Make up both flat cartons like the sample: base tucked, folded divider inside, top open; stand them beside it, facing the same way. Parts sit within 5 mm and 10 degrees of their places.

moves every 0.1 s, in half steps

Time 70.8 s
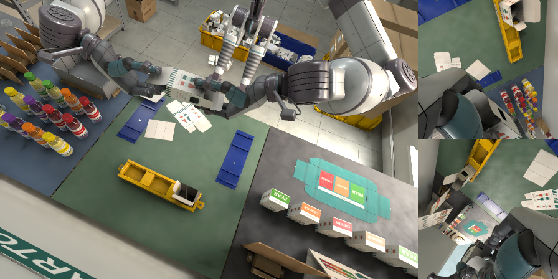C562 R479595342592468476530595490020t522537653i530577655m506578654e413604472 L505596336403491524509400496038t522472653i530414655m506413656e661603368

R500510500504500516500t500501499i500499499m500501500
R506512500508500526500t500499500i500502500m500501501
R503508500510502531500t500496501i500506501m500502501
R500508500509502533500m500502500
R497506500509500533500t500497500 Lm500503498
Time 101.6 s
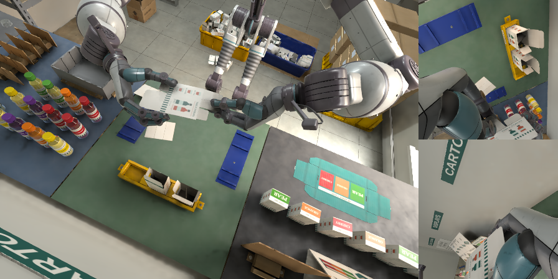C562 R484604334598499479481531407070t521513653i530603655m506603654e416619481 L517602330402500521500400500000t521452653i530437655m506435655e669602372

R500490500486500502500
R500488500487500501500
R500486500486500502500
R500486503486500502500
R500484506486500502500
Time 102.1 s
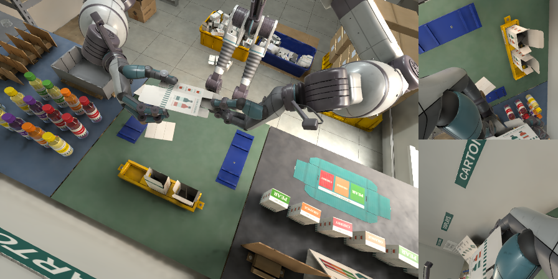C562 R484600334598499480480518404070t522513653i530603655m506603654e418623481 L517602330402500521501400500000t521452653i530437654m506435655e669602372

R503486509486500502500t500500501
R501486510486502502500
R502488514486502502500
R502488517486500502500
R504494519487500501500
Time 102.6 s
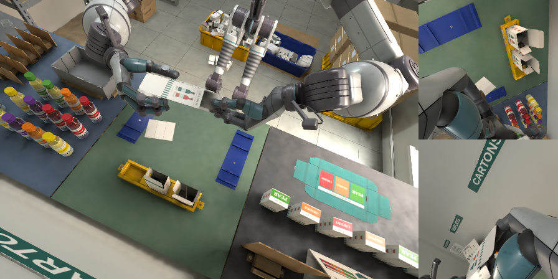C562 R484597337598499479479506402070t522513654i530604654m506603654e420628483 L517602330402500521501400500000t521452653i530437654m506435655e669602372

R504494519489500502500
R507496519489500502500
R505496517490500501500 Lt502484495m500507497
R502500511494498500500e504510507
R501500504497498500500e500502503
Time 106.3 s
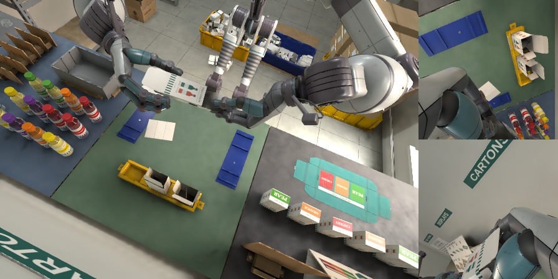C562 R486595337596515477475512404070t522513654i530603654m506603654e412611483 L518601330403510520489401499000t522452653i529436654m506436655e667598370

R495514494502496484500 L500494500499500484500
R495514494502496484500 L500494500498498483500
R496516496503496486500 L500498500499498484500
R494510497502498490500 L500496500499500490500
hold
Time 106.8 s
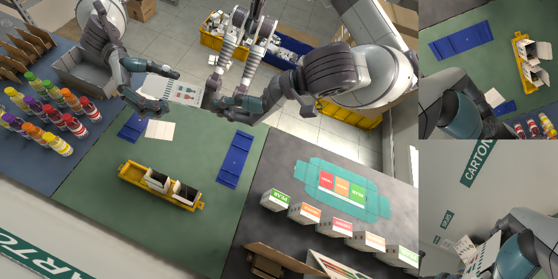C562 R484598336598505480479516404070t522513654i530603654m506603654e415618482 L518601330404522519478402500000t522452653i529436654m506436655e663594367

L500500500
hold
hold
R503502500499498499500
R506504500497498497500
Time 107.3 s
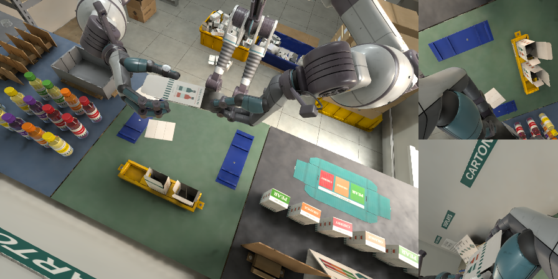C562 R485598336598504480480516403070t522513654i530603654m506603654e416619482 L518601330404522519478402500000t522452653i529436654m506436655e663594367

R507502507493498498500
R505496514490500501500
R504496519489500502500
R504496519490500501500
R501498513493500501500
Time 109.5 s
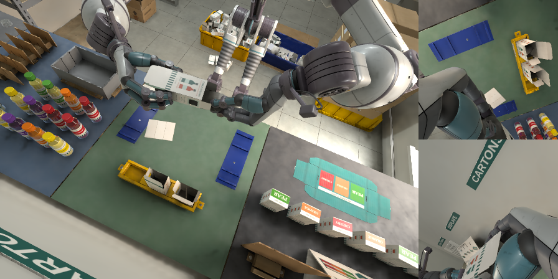C562 R486596340597504478477510403063t522515653i530598654m506598654e416621486 L518601330404522519478402500000t521452653i529436655m506436655e663594367

Rt500509499i500495499m500498499
Rt501514499i500492499m500496499
Ri500492499
Rt501513499i500491500m500495500
Rt500511499
Rt500510499i500492499
Rt500508499i500494499m500497499
R500500500t500507499i500495499
Rt500506500i500496500
Rt500505500m500498500 L500502500501500501500t502489497i500507498m500504499
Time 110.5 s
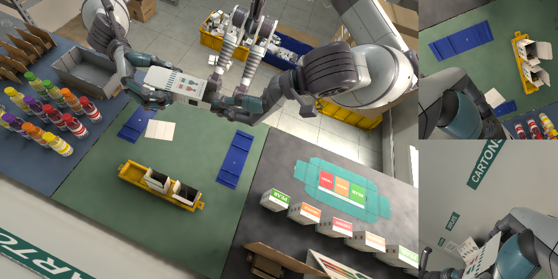C562 R486597340597504478477510403060t521517653i530597654m506597654e416621486 L518601330404522519478402500000t521452653i529436655m506436655e663594367

Rt501506500 L500504503504500507500t501496499i500502499m500501499
L500506506504502513500t500501500i500499500m500500499
L500506508505502517500m500499500e518518513
L498506507508502517500t500501500i500499500m500499500
L497506508508502517500i500499500m500499500
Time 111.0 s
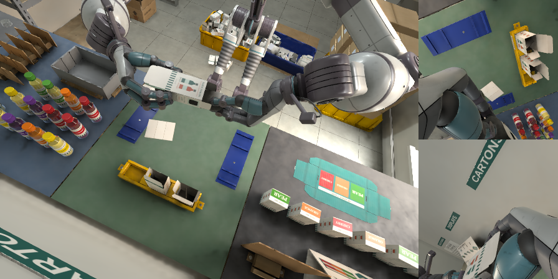C562 R486596340597504478478510403060t522517653i530597655m506596655e416621486 L518601331403511521488401497000t521454653i529435655m506434655e666597369

L494508508508504517500t500503500i500497500m500497500
L493504510509504519500t500507500i500491500m500490500
L493502507509502516500t500511500i500488500m500488500
L494500505507500510500t500512500i501486500m500487500
L496494501504500504500t500512500i501488500m500489500
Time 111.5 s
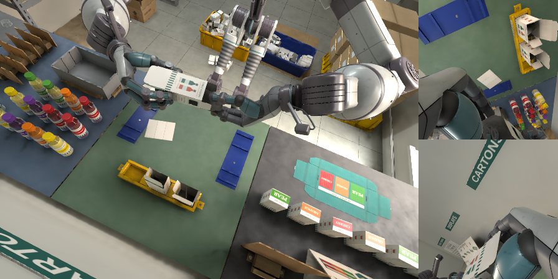C562 R486597340597504478478510403060t522517653i530598655m506596655e416621486 L516602333403497524501401490017t521462653i529425655m506424655e667604371

L496494501503500500500t500512500i501488500m500489500
L494494500504500499500t500512500i500489500m500489500
L493494501t500512500i500489500m500489500
L494494500504500499500i500492500m500492500
L494494500t500504500
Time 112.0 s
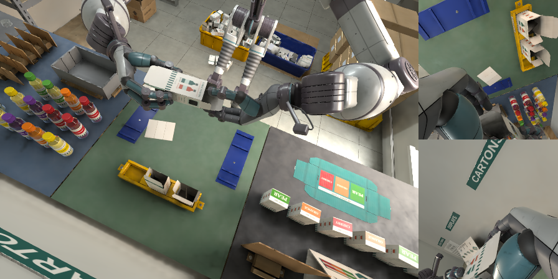C562 R486597340597504478477510403060t522517653i530598655m506596655e416621486 L515600333403496523501401487055t521481653i530406655m506406655e665603370

L494494500503500500500t501500500
L493494501503502500500t500499500
L491492503
L477490505501500499500t500499500
L462490509
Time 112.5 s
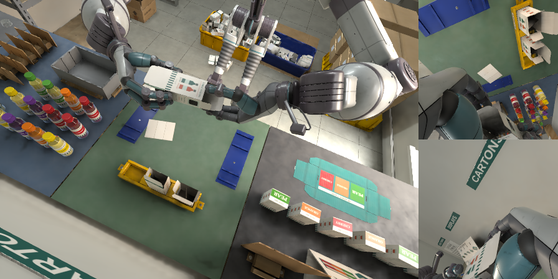C562 R486597340597504478477510403060t522517653i530598655m506596655e416621486 L512598334403495524501401484056t521481653i530404655m506404655e662603369

L456492511
L461496512
L480498505
hold
L501500499
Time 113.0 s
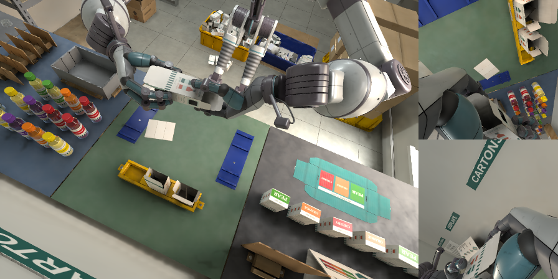C562 R486597340597504478477510403060t522517653i530598655m506596655e416621486 L504597336403496524500401484056t521481653i530404655m506404655e656603367

Lt500498500i500502499m500502499
Lt500495500i500506499m500506499
L499500501t500491500i500509500m500509500
Lt500489500i500509500m500510500
Lt500498500i500501500m499500500
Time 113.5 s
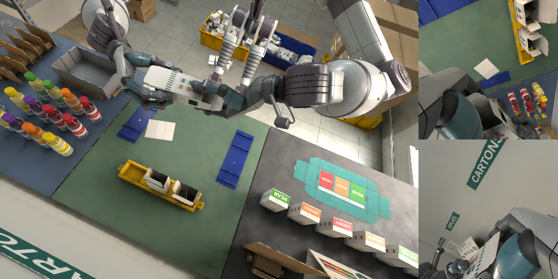C562 R486597340597504478477510403060t522517653i530598655m506596655e416621486 L504597336403496524501401484041t521473653i530412654m506412655e656603367

Lt500495499i500501499m500500499
Lt500494499i500501500m500501499
Li500503500
Lt501494499i500504500m500504500
Lt501493499i500504499m500505499
Li500504499
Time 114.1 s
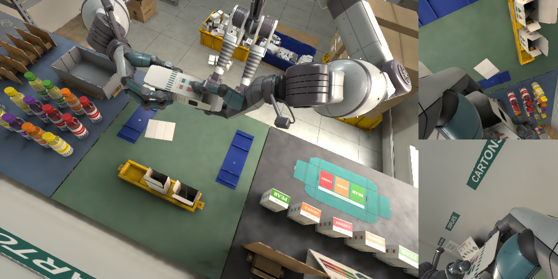C562 R486597340597504478477510403060t522517653i530598655m506596655e416621486 L504597336403496524501401484039t521471653i530414654m506411655e656603367

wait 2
Rt500503500i500498500m500499500
Rt499500500i500499500m500499500
Rt500499500i500501500m500501500
hold
Rt500499500i500502500m500502500
Rt500499500m500502500
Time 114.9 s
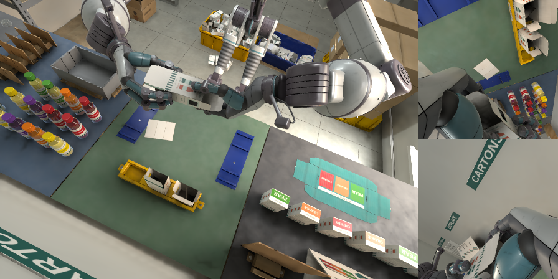C562 R486596340597504478477510403063t522515653i530599655m506597655e416621486 L504597336403496524501401484038t522472653i530414654m506412654e656603367

Rt500496500i500504500m500503500
Rt500497500i500503500m500503500
Rt500499500i500502500m500503500
hold
R493500501500500503500t500501500
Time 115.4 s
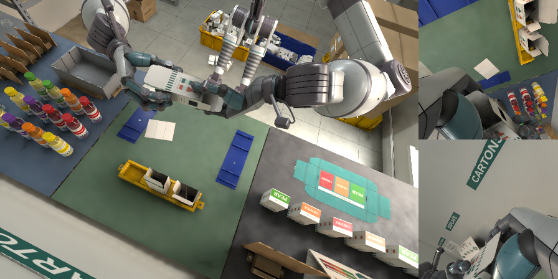C562 R486597340597504478478510403069t522513653i530602655m506602655e416621486 L504597336403496524501401484038t522472653i530414654m506412654e656603367

R480500505498500504500m500501500
R470500509497500506500
R466502510496502507500e491494517
R473498509t500504500i500497500m500496500 Le504494499
R487498504498500504500t500507500i500493500m500492500
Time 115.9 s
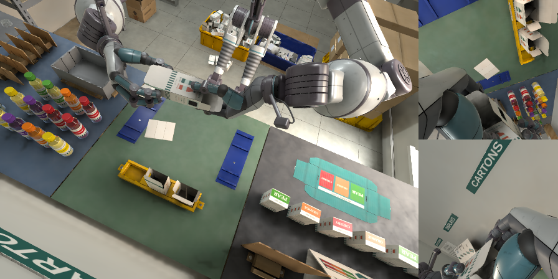C562 R479597342597508477476506403066t522515653i530601655m506600655e414620489 L504597336403496524501401484038t522472653i530414654m506412654e656603366

Rt499510500i500490500m500489500
R501500499500500500500t499511500i500489500m500489500
Rt500510500i500488500m500489500
Rt500510500i500488500m500489500
Rt500510500i500488500m500494500
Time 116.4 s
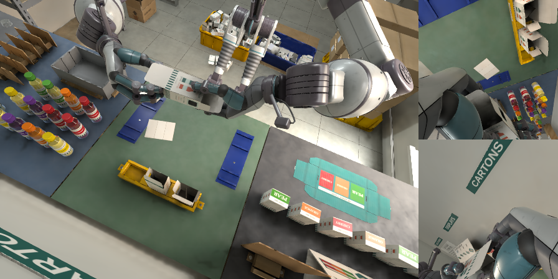C562 R479597342597508477476506403035t521529654i530585655m506583655e414620489 L504597336403496524501401484038t522472653i530414654m506412654e657602366

Rt500510500i500499500m500494500
Rt500500499i500498499m500499499
Rt500500499i500498499m500499499
R504502499
R513502496t500504499i500494499m500496500
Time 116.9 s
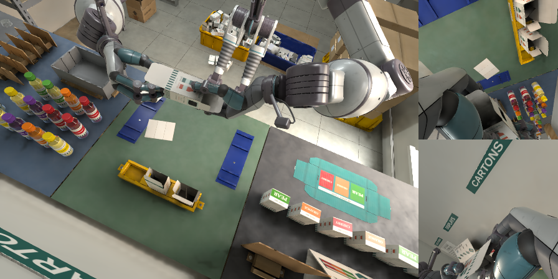C562 R480597342597508477476506403027t521533653i530580654m506581654e414620489 L504597336403496524501401484038t522472653i530414654m506412654e657602366

R516502496
hold
R487498504t500501500i500499500m500499500
R454496513t500498501i500503501m500503501
R427494519t500496501i500507501m500506501
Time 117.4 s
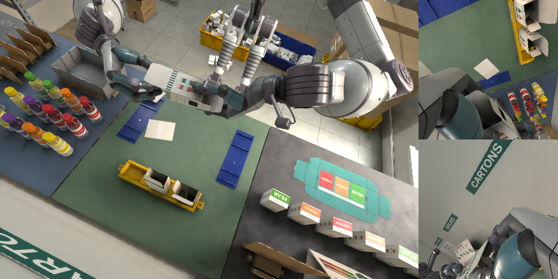C562 R478597342597508477476506403021t521536652i530577654m506577654e414620490 L505597336403496524501401484038t522472653i530414654m506412654e657602366

R419494519t500496501i500508501m500507501
R436494514516498493500m500505500e485476517
R466496505540496481500e474444502
R489496500560494474500
R497500497569494471500 Lt499492499m500502500
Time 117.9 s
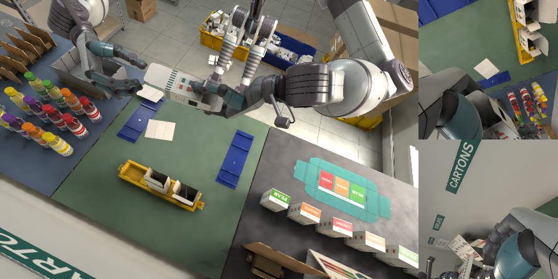C562 R465595345598502481481531407032t521532653i530584655m506584655e410612492 L504597336403496524501401484038t522472653i530414654m506412654e657602366

R496498498570494470500
R494498497570494470500
R494500497569492471500e495452463
R496500498569492471500
R497498500569492471500
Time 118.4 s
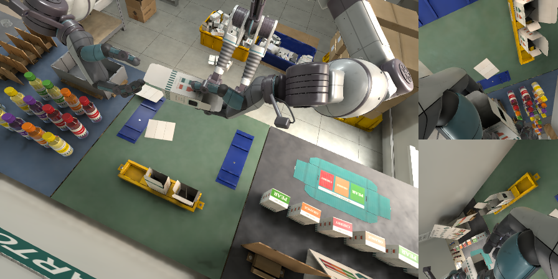C562 R463594345597484482505586449032t521532653i530584655m506584655e408600484 L504597336403496524501401484038t521471653i530414654m506412655e657602366

R497498500569492471500
R497498500567494472500
R497498500565494472500e510476455
R499500501549494479500
R499498499523496489500 Lt501493499i500505499m500504499
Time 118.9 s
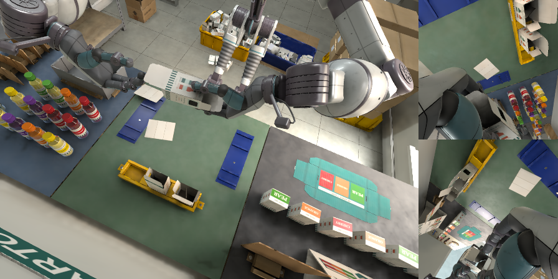C562 R463593345593474475527596499032t521532653i530584655m506584655e410594474 L504597336403496524501401484038t521471653i530414654m506412655e657602366

hold
hold
hold
R497498503504500499500t500497500i500502500m500502500
R500498503510502496500
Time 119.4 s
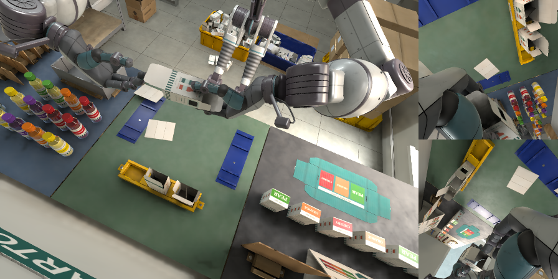C562 R462593345593473475528596501034t521531653i530585655m506585655e410594473 L504597336403496524501401484038t521471653i530414654m506412655e657602366

R517500498
R538504491503500497500t500499500
R551506487500500497500
R553506486499500496500
R551504487499500496500e506508489
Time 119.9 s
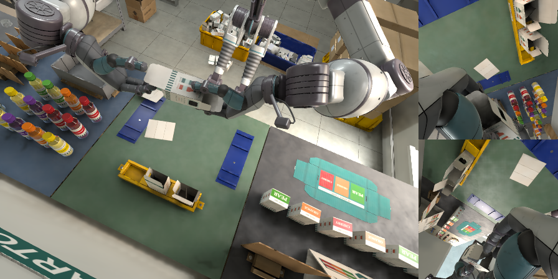C562 R473594342592471474531595503037t521529653i530586655m506586655e412596471 L504597336403496524501401484038t521471653i530414654m506412655e657602366

R547504489t500502500i500498500m500498500
R530506494t500504499i500497499
R511506498t501507499i500495499m500498499
R501506501500502497500t501509498i500494499m500497499
R501508501499502496500t500501500i500498500m500497500
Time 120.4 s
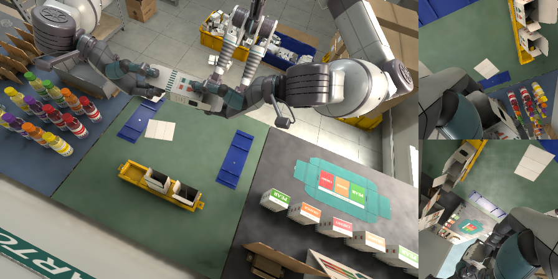C562 R478595341592470474532595503027t522535652i530582654m506584654e412598470 L504597336403496524501401484038t521471653i530414654m506413654e657602366

R500510500499500496500t500497501i500502501m500501501
R500508500499500496500t500499500i500501500m500500501 Lt502492498m500502499
R500510500499500493500t500505499i500497499m500499499
R500512503497502491500t500509498i500494499m500497499
R499514501499500496500
